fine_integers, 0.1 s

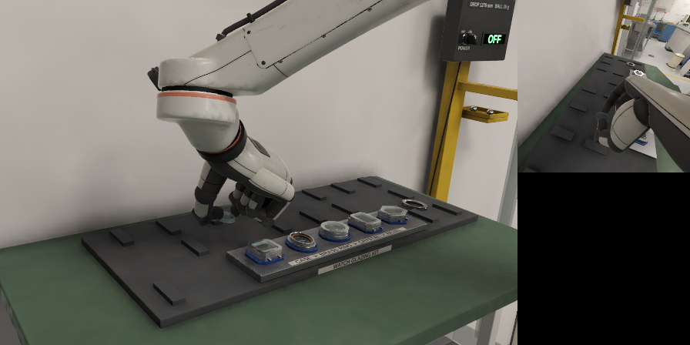R 520 508 47, 40 16 -90, 35 -94 -1, 6, tips 25 47 154, 25 86 156, 9 64 89, -14 61 80, -31 60 72. Base. Camera -233 690 370, 91 -28 -30, -28 -96 5
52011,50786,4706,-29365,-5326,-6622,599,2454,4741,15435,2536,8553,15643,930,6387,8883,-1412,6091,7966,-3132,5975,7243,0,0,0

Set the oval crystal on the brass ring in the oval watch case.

48569,45580,4686,-29583,-5246,-6218,0,2537,5573,15079,2671,7715,15241,934,6354,8871,-1430,6116,7949,-3080,5972,7239,-1,-3,0
